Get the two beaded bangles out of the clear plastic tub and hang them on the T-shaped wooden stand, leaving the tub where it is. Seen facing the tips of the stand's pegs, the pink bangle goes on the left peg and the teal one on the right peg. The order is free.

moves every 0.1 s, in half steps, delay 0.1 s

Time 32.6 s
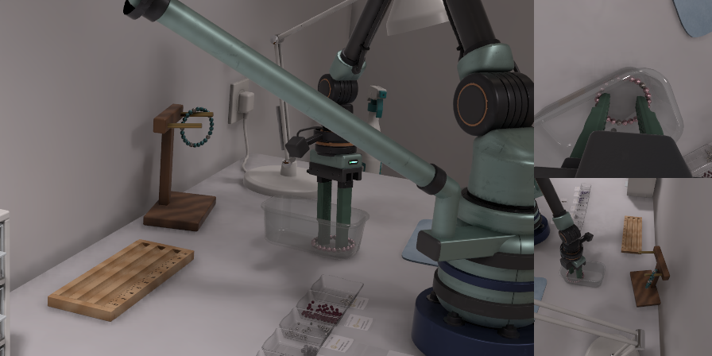C516 R534618572506599489556487418032

R509516489483504490500
R511516489483504490500
R511514489480504488500
R509512489478504486500
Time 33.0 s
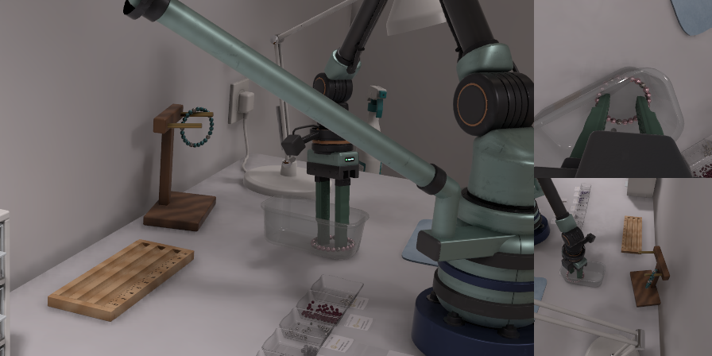C516 R534618572509598484555482418032

R507510489478506486500
R505508489478508485500
R501506492478508485500
R499502492478506485500
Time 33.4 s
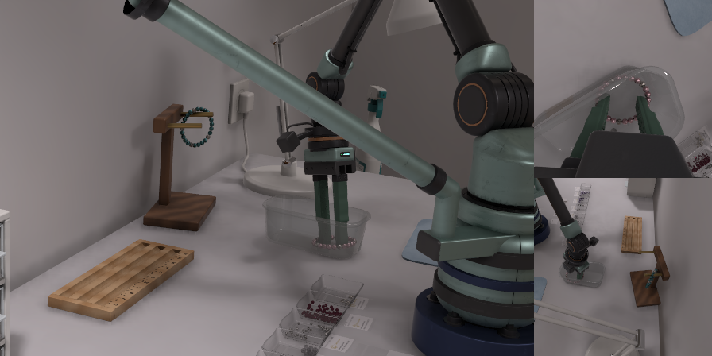C516 R534617572515596474551470419032

R499500494480504486500
R502502496487504492500
hold
hold
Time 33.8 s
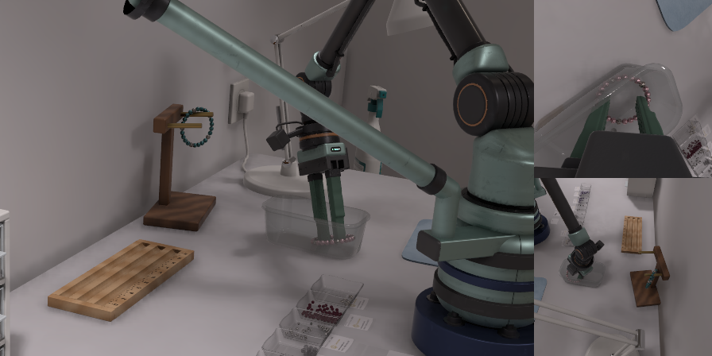C516 R533616572520592465546460421032

hold
hold
R502496498504498503500
R502480498513496508500
R502452502526494517500
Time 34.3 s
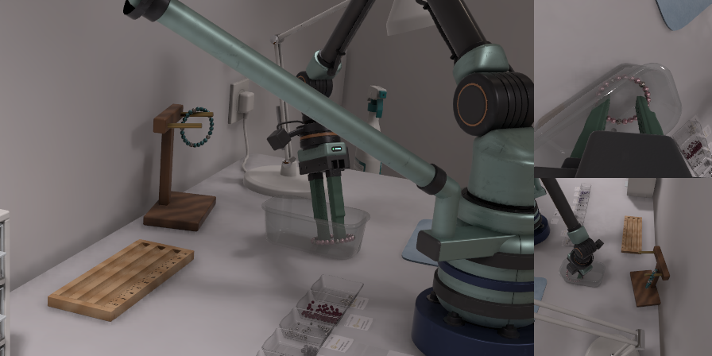C516 R533616571518593468548463420032

R500428502537492524500
R498418502544490527500
R495420505546488527500
R487434508543480525500
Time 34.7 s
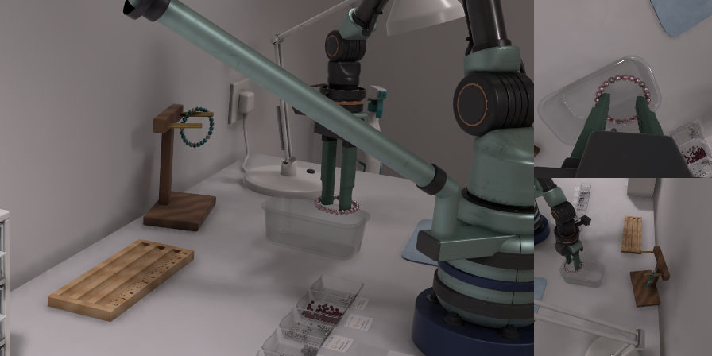C516 R533600572501600497557497418032

R475452509541468519500
R465468512538460514500
R459480515535456510500
R454488518535454506500
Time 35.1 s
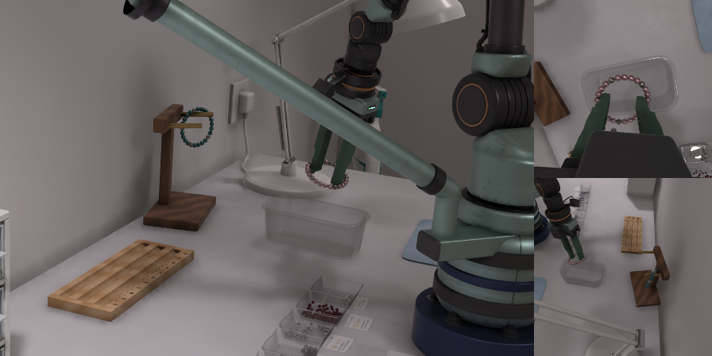C516 R527590574484595526574529439032

R452490518535454504500
R452492516537456504500
R453492514538456501500
R452490516540458499500
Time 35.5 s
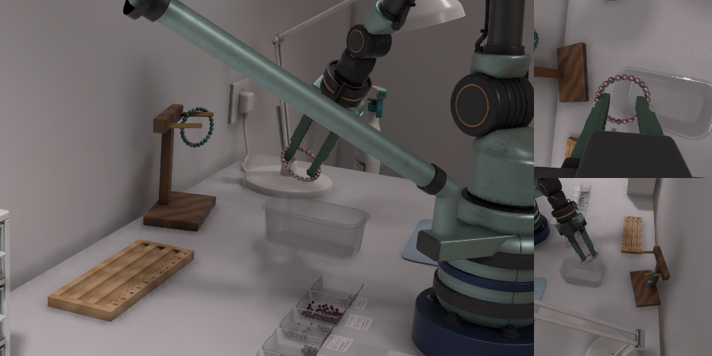C516 R517589578469585543587543478032

R450490518542460499500
R450492516542462499500
R450490518544464497500
R452490516546464497500
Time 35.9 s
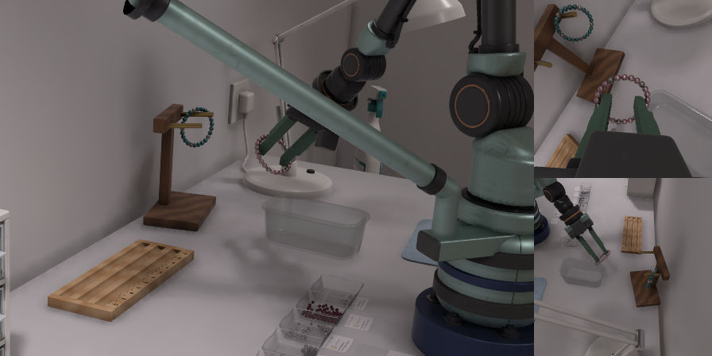C516 R506587582454569556588543520027

R452490516548468496500
R452490516550470496500
R454488516550472496500
R453488514550476494500
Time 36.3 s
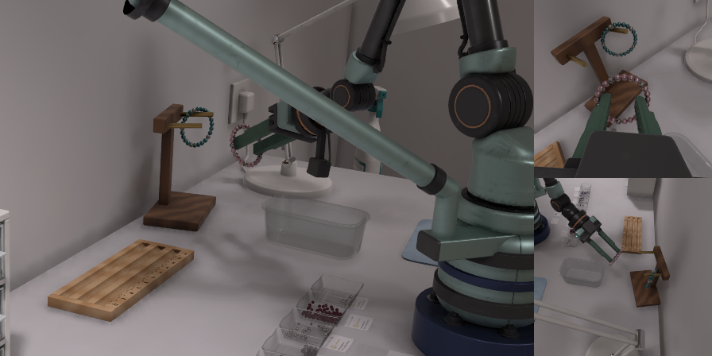C516 R496585586441548565580526554030

R455490513548478494500
R465492512538486497500
R477494507526492499500
R486496504514496498500
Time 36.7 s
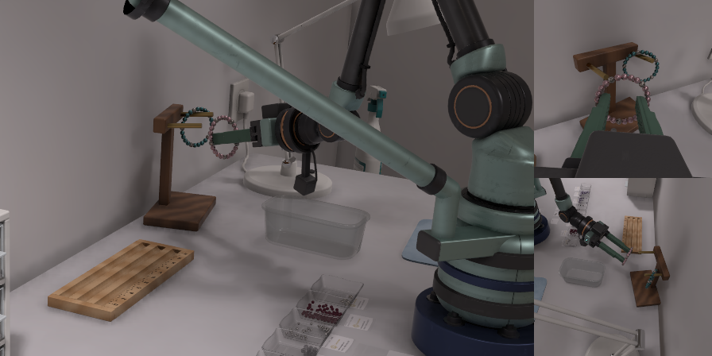C516 R487583589433529569572503569031

hold
R500500498500500500500
hold
R500500500
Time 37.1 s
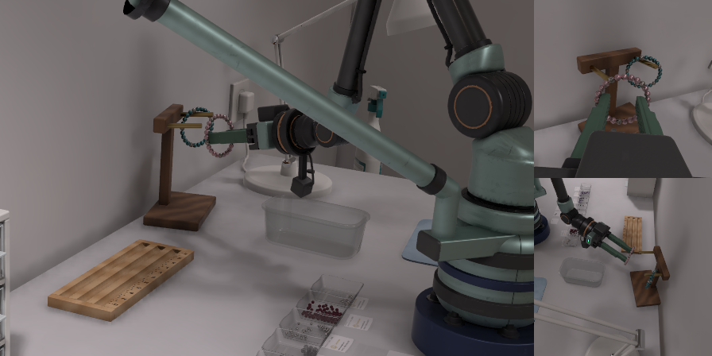C516 R486583589432527569571500570032

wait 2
R494500501
R486500502500498500500
R474502503500496500500
R464504504500496500500
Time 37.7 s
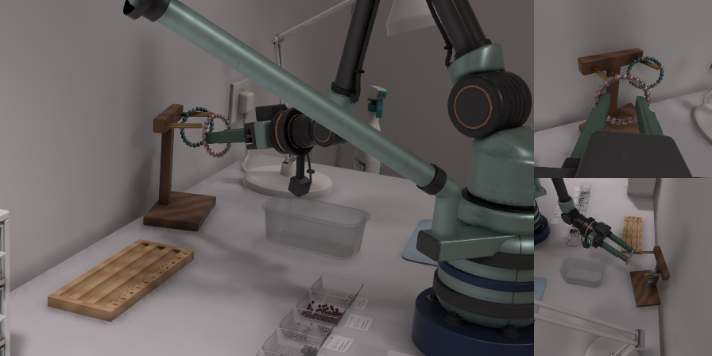C516 R485582589432527568571500571032

R458504505500494500500
R458504505500494500500
R468506504
R480508502500498500490
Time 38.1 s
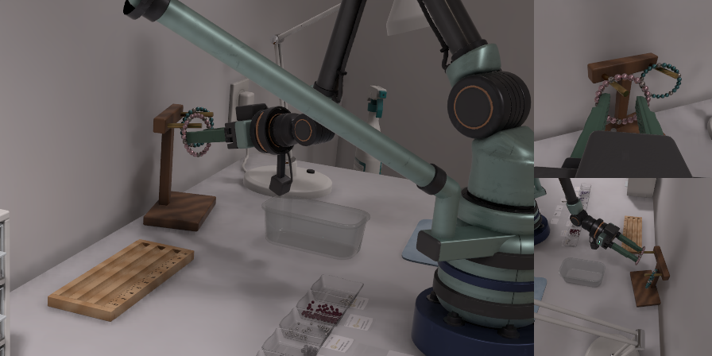C516 R476583590429527566568500573032

R490506499500498500490
R498506498500500500490
R500504500500500500500
R500502500500500500494
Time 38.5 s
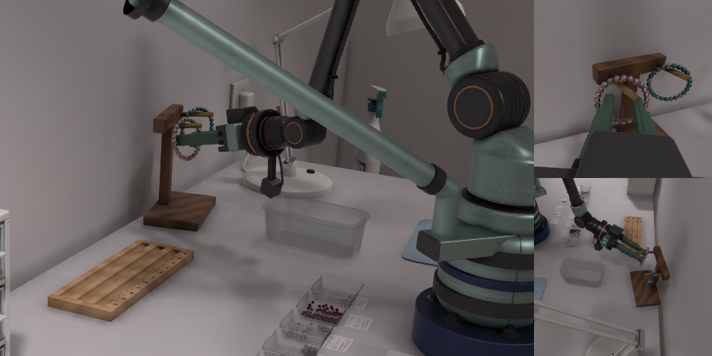C516 R474585591429527565567500574022

hold
hold
hold
hold
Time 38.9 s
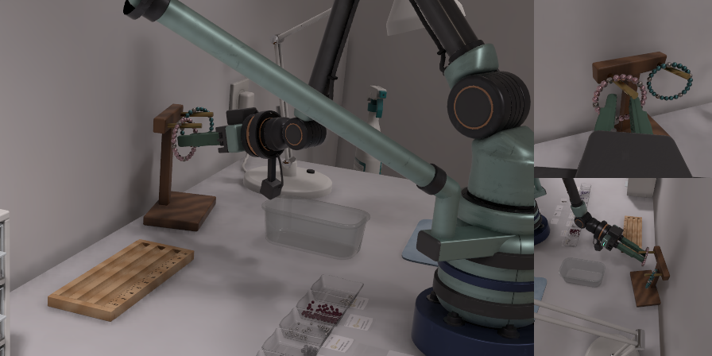C516 R474585591429527565567500574016

hold
R509500491498500498500
R520500481495500495500
R536500467493500491500
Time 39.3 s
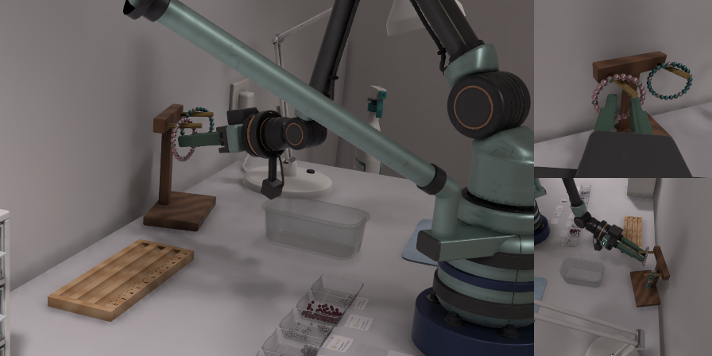C516 R474585590429527565567500574016

R549502456488500487540
R551502454481500480540
R547502458479500478540
R534502468484500482538
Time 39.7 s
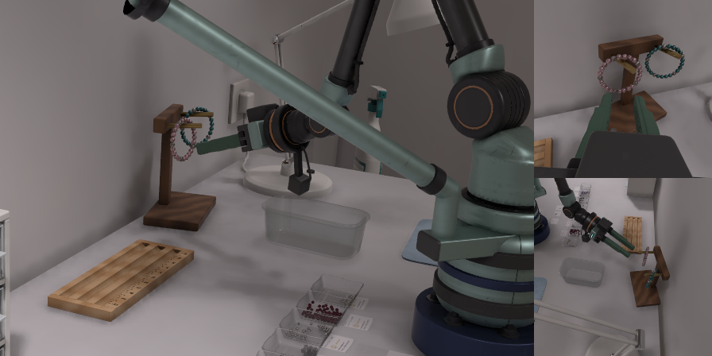C516 R484585581432541561567500574042

R522502479488500487500
R511502491
hold
hold
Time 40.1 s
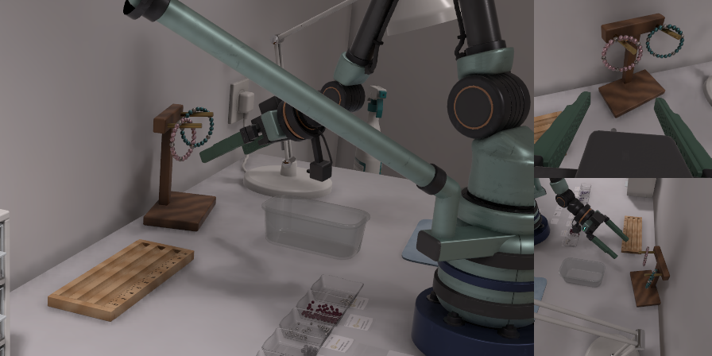C516 R490586576437552557567500574080

hold
hold
hold
hold
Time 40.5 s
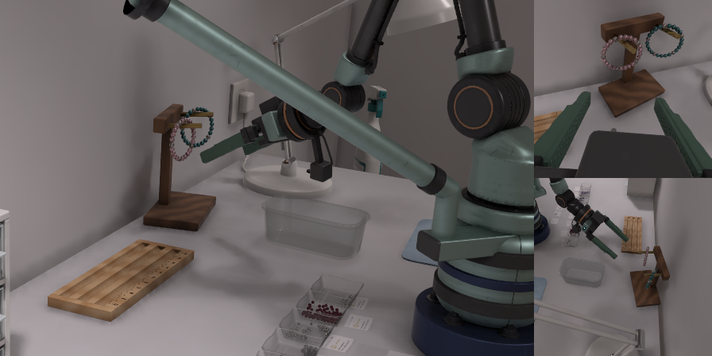C516 R490586576437552557567500574080

hold
hold
hold
hold
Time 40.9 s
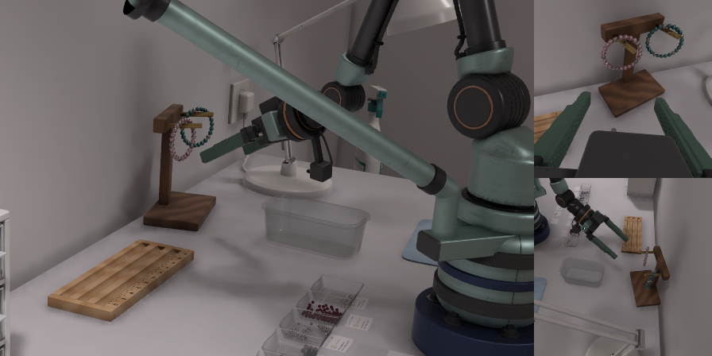C516 R490586576437552557567500574080

done
